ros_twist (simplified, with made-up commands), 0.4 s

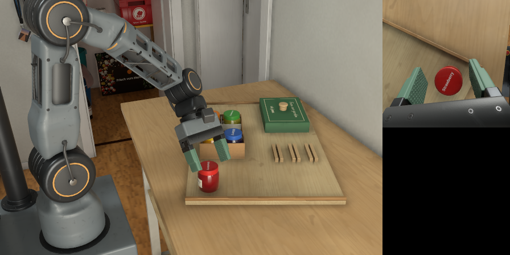R 387 -29 93, 11 -58 -81, -98 -20 0, 70. Camera 77 -798 613, 29 84 -46, 94 -35 -4

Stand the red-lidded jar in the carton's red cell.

twist: {linear: {x: 0.001, y: 0.000, z: -0.019}, angular: {x: 0.00, y: 0.00, z: 0.00}}
gripper: {position: 0.060}
